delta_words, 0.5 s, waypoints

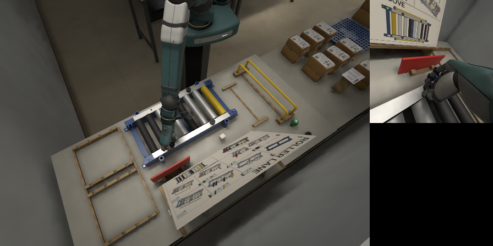R -84 819 289, 14 99 -3, -45 3 -89, 15, tips 16 29 125, 26 60 124, 3 59 120. Base. Camera 902, -3 90 44, 100 3 0

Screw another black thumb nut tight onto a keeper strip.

R left 2 down 1 away 1 tipnear 9 cw 19 tipright 12 close 15t516540480i495482492m502483491 B500500500
